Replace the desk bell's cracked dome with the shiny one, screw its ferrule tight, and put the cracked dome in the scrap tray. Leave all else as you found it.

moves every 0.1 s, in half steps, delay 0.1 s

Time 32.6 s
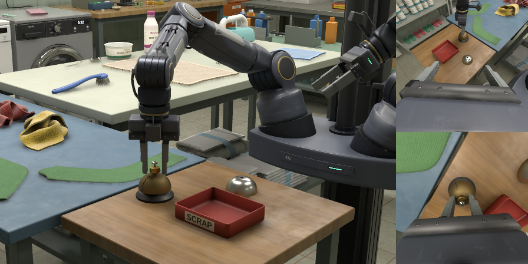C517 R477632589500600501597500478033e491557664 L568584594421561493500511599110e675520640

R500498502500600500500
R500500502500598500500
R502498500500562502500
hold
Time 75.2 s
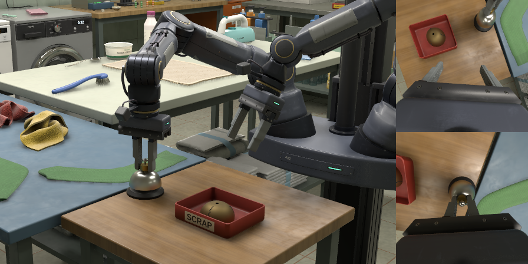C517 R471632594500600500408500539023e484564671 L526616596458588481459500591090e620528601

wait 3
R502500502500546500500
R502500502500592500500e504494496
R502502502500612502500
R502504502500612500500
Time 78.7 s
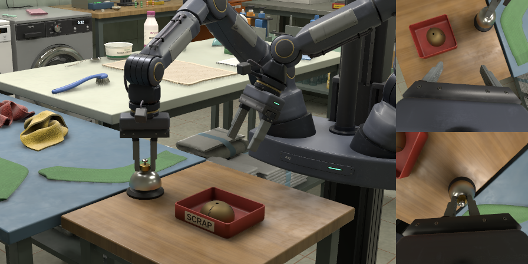C517 R471632594500600500400500493033e506544659 L526616596458588481459500591090e620528601

R502498500
R502498500500492500500
R502498500500454500500
R502498502500412500500
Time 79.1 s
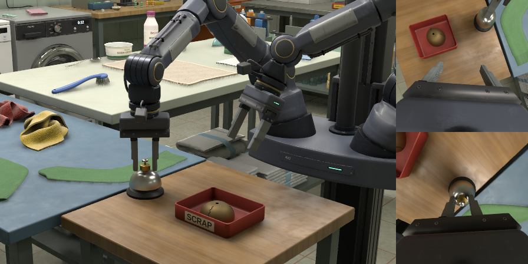C517 R471632594500600500401500487033e505545659 L526616596458588481459500591090e620528601

R500498502500392500500
R502498502500386500500
R502498500500386500500
R502498500500388500500e478516513
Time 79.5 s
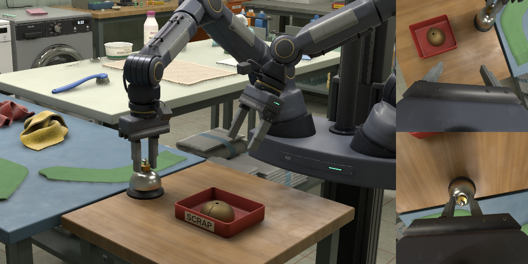C517 R471632594500600500440500420033e502546661 L526616596458588481459500591090e620528601

R502498500500388500500
R500500502500386500500
R502498502500390500500
R502498502500390500500
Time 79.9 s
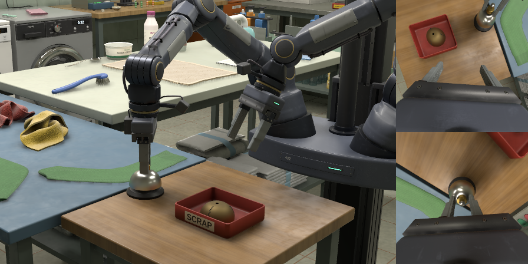C517 R471632594500600500518500402033e498549664 L526616596458588481459500591090e620528601

R502498502500390500500
R502498500500386500500e480518509
R502500500500388500500
R502500502500388500500
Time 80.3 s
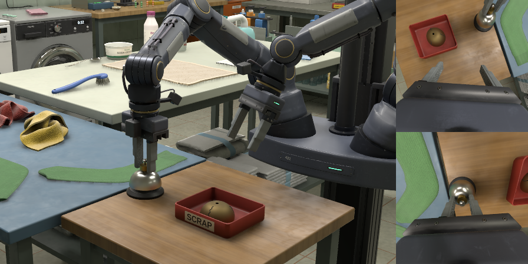C517 R471632594500600500585500447033e494552666 L526616596457588481459500591090e620528601

R502498502500390500500
R502498502500388500500
R502498500500386500500
R502498500500388500500e484522505
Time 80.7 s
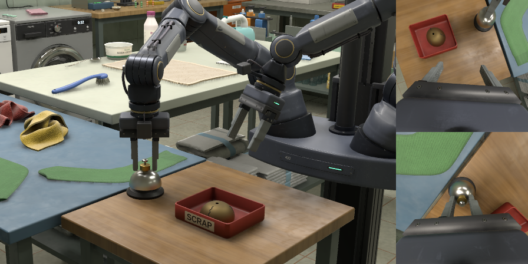C517 R471632594500600500597500525033e491554668 L526616596458588481459500591090e620528601

R502498500500386500500
R502498502500388500500
R502498500500386500500
R502498500500388500500
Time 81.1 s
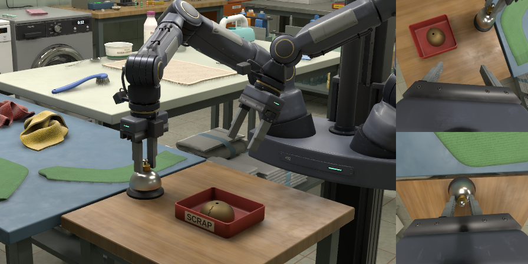C517 R471632594500600500546500589033e488558669 L526616596458588481459500591090e620528601

R502498502500388500500e486520506
R502498502500388500500
R502498502500386500500
R502498500500388500500
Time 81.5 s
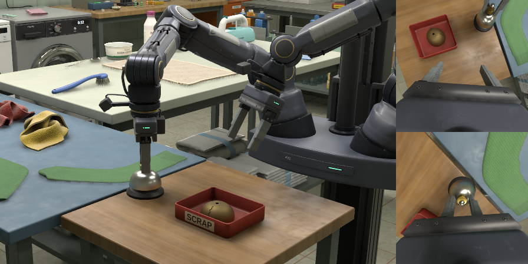C517 R471632594500600501466499594033e486561670 L526616596458588481459500591090e620528601

R502498500498388500500
R502500500498396500500e488520504
R502498502500434500500
R502498502500474500500
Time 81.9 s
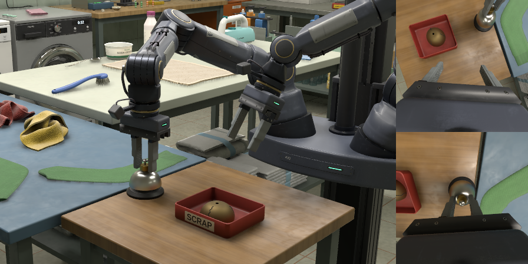C517 R471632594500600500410500544033e484564671 L526616596458588481459500591090e620528601

R502498500
R502498500500500500479
hold
hold
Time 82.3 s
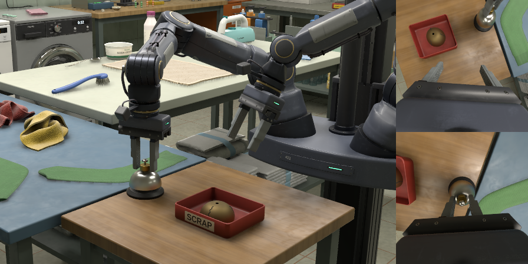C517 R471632594500600500408500539033e484564671 L526616596458588481459500591090e620528601

hold
hold
hold
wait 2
R502500502500546500500
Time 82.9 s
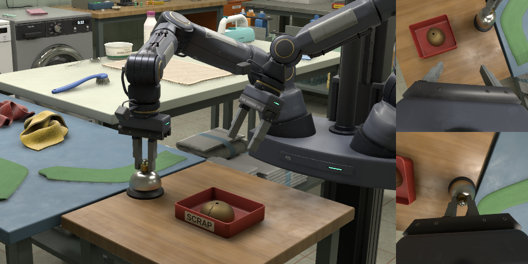C517 R471632594500600500408500539023e484564671 L526616596458588481459500591090e620528601

R502502502500594500500
R502502502500614500500
R502504502500612500500e506492494
R502504502500612500500
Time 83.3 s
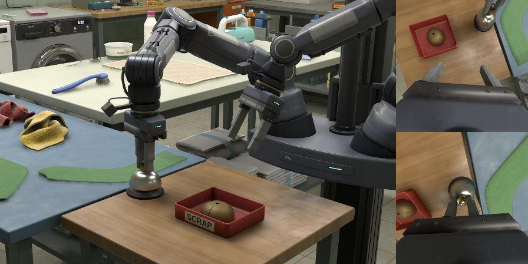C517 R471632594500600500450500587023e486562670 L526616596458588481459500591090e620527601

R502504502500612500500
R502504502500612500500
R502504502502612500500e510492492
R502504502502612500500
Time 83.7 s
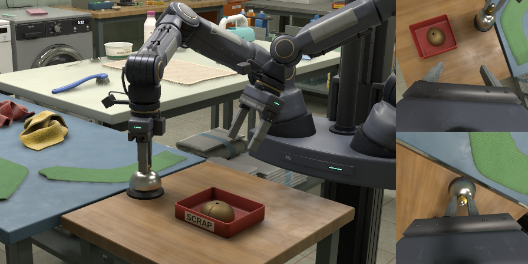C517 R471632594500600500538500592023e488558669 L526616596458588481459500591090e620528601

R502504502500614500500
R502504502500612500500
R502504502500614500500e510492490
R502504502500612500500
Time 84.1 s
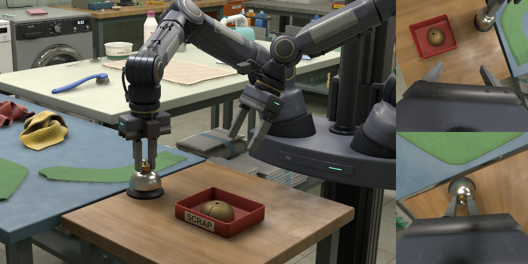C517 R471632594500600500594500534023e491555668 L526616596458588481459500591090e620528601

R502504502500614500500
R502504502502612500500
R502504502502614500500
R502504502500612500500e510492490
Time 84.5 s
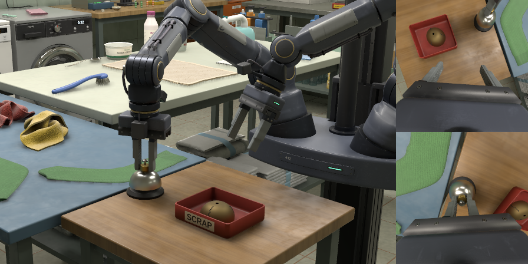C517 R471632594500600500592500462023e493552666 L526616596458588481459500591090e620528601

R502504502500612500500
R502504502500614500500
R502504502500614500500
R502504502500614500500
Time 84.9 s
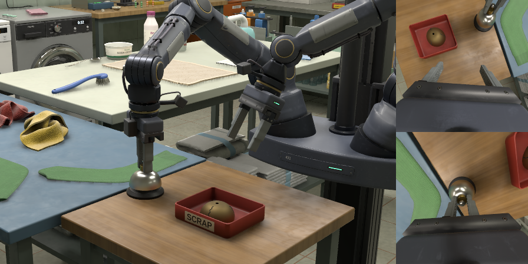C517 R471632594500600500525500403023e497549664 L526616596458588481459500591090e620528601

R502504502500612500500
R502504502500614500500e514494488
R502504502500612500500
R502502502500612500500
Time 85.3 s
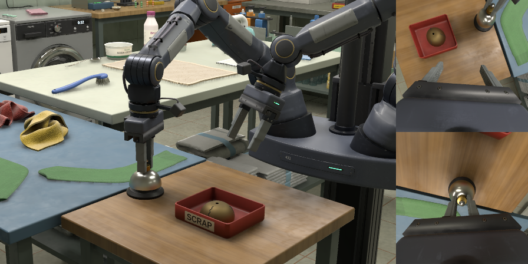C517 R471632594500600500446500416023e501547662 L526616596458588481459500591090e620528601

R502502502500614500500
R502500502500612500500
R502498502500604500510e514496486
R502498502500568500500
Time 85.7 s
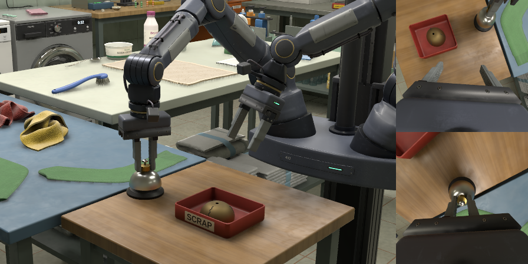C517 R471632594500600499402500482023e505545659 L526616596458588481459500591090e620528601

hold
R502498502502504500500
hold
hold
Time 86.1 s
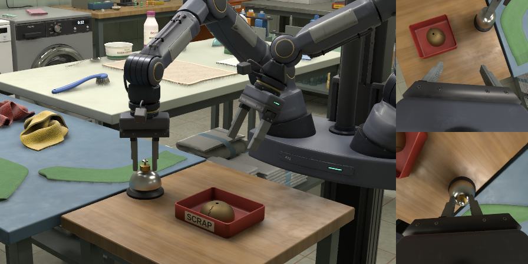C517 R471632594500600500400500493033e506545658 L526616596458588481459500591090e620528601

R502498500498492500500
R502498500498456500500
R502498502500418500500
R502498502500398502500
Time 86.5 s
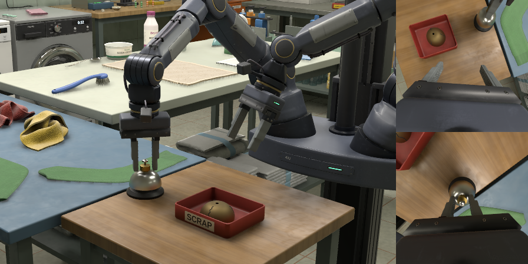C517 R471632594500600500407500462033e504545660 L526616596458588481459500591090e620528601

R502498500500398500500
R502498500500396500500e476516511
R502500502500396500500
R500498502500394500500
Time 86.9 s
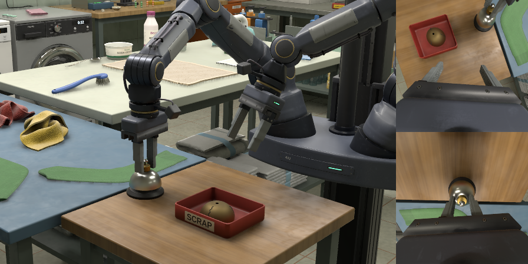C517 R471632594500600500451500413033e501546661 L526616596458588481459500591090e620528601

R502498500500396500500
R502498500500396500500
R502498502500394500500
R502498502500394500500
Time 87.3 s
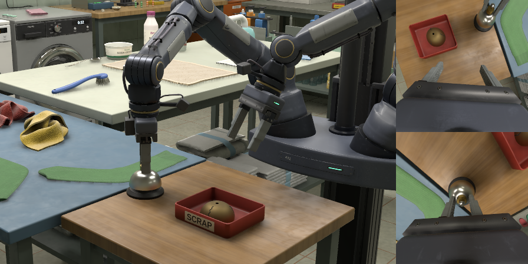C517 R471632594500600500534500406033e497549664 L526616596458588481459500591090e620528601

R502498502500396500500
R502498500500396500500e482518507
R502500500500396500500
R502500502500396500500
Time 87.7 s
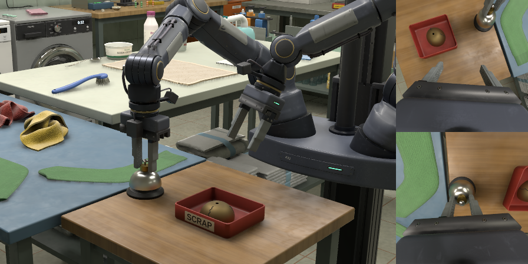C517 R471632594500600500590500457033e494552666 L526616596458588481459500591090e620528601

R502498502500394500500
R502498502500396500500
R502498500500396500500e484520505
R502498500500396500500
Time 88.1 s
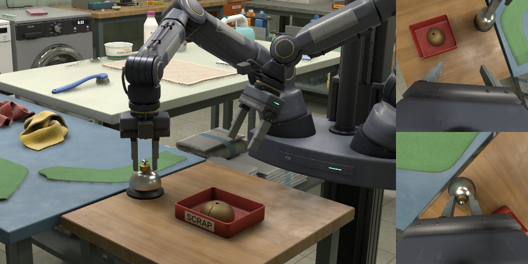C517 R471632594500600500597500523033e492554667 L526616596458588481459500591090e620528601

R502498500500396500500
R502498502500396500500
R502498502500402500500
R502498500500438500500
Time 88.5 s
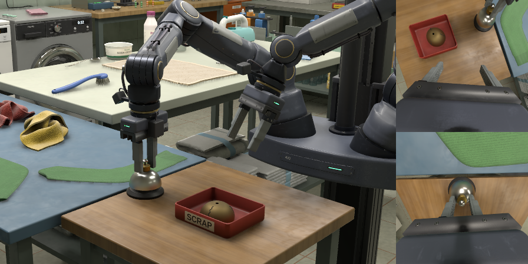C517 R471632594500600501547499588033e489557669 L526616596458588481459500591090e620528601

R502498500498478500500
hold
R502498502500500500479
hold
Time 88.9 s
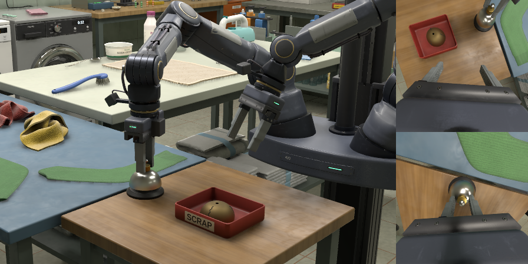C517 R471632594500600500538500593033e488558669 L526616596458588481459500591090e620528601

hold
hold
hold
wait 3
R502502502500520500500
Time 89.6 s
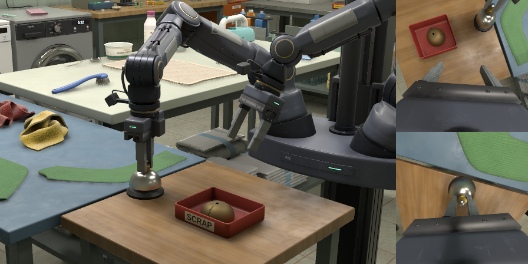C517 R471632594500600500538500593023e488558669 L526616596458588481459500591090e620528601

R502506502500558500500
R502510502500586500500
R502512502500594500500
R502510502502596500500
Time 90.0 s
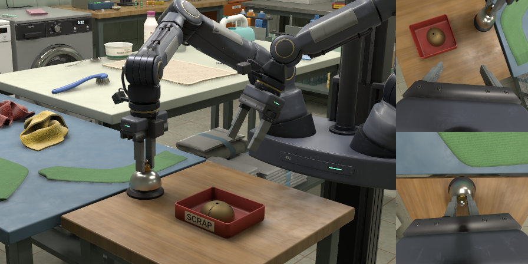C517 R471632594500600500574500567023e490555668 L526616596457588481459500591090e620528601

R502510502502596500500
R502510502500596500500
R502510502500596500500
R502508502502594500500
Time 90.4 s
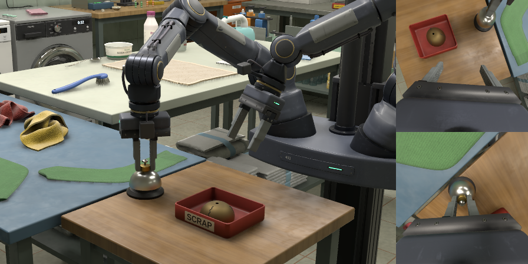C517 R471632594500600500600500504023e493552666 L526616596458588481459500591090e620528601

R502508502502596500500
R502508502500598500500
R502508502500596500500
R502508502500596500500
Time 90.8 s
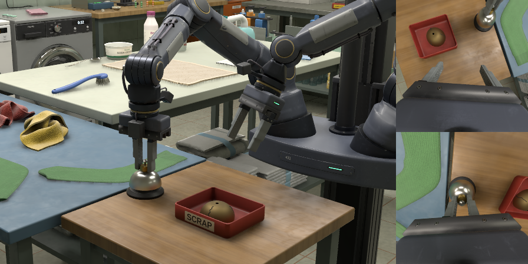C517 R471632594500600500579500439023e497550664 L526616596458588481459500591090e620528601

R502508502500598500500
R502508502500596500500
R502508502500596500500
R502508502500590500500
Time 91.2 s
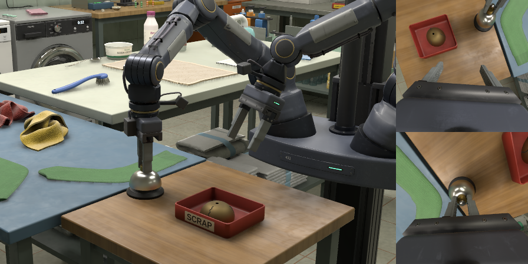C517 R471632594500600500522500402023e500547662 L526616596458588481459500591090e620528601

R502508502500584500500
R502508502500574500500
R502508502500562500500
R502506502500554500500
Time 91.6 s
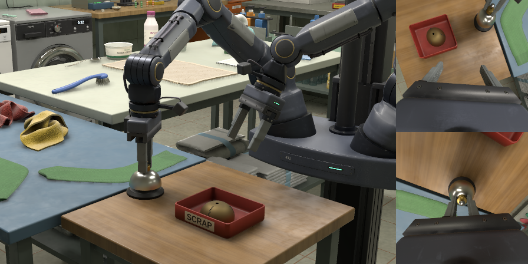C517 R471633594500600500466500406024e503546660 L526616596458588481459500591090e620528601

R502506502500540500500
R502504502500522500500
hold
R502504502500504500500
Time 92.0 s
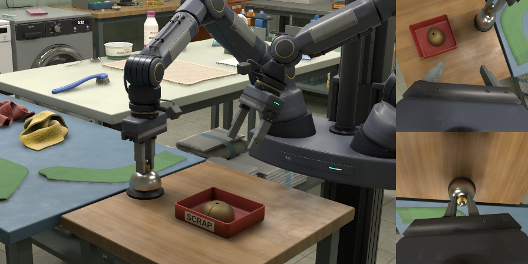C517 R471633594500600500445500417023e504545660 L526616596458588481459500591090e620528601

hold
hold
R502498502500500500527
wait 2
R502494502
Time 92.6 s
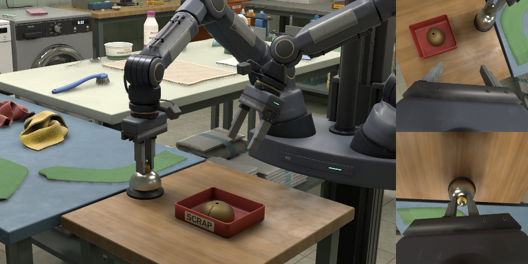C517 R471633594500600499444499417023e504545660 L526616596458588481459500591090e620528601

R502480502
R502462500
R504446502492494508500
R506438506483486517500
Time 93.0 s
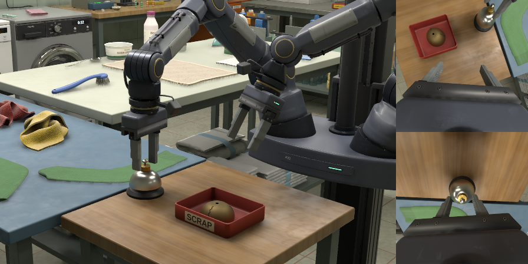C517 R471628594499600499444499417050e506541662 L526616596458588481459500591090e620528601

R513444518479482523500
R521456529477480523500
R531468539477480523500
R536478547479480523500
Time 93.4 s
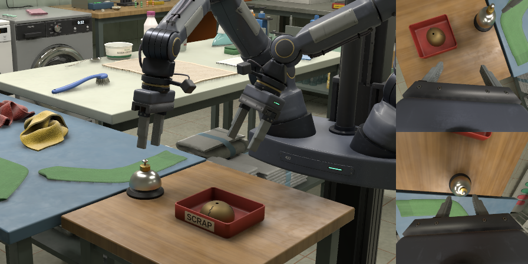C517 R474617598484597482458477412050e513528678 L526616596458588481459500591090e620528601

R538482547479482521500
R535484543481484517500
R527488531488488514500
R517492521492492508500
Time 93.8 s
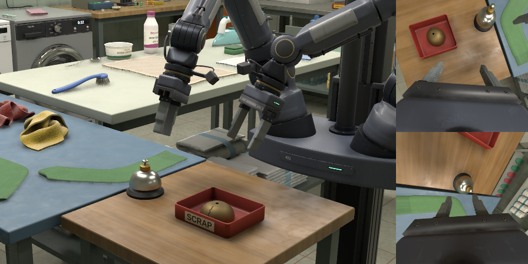C517 R482614607473590466474460412050e520520692 L526616596458588481459500591090e620528601

hold
R504498504
R502500500500500500500
hold
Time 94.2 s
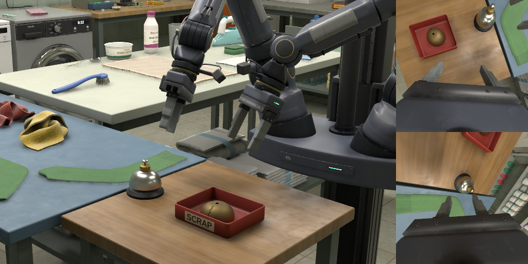C517 R483613609472589463477457413050e521520694 L526616596458588481459500591090e620528600

R502498502
hold
hold
hold
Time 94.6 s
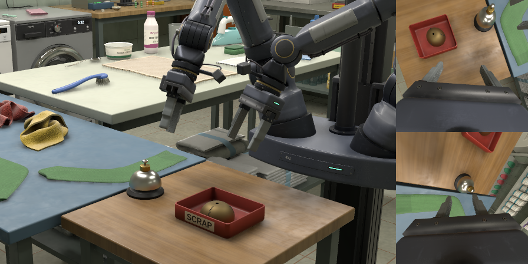C517 R483613609472589463477457413050e521520694 L526616596458588481459500591090e620528601

hold
hold
hold
hold
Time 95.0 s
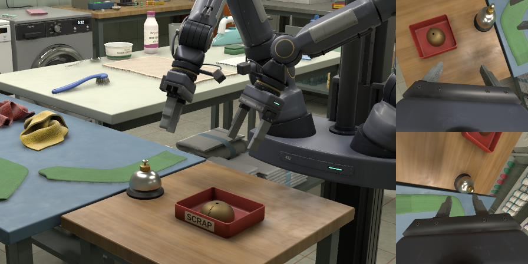C517 R483613609472589463477457413050e521520694 L526616596458588481459500591090e620528601

done
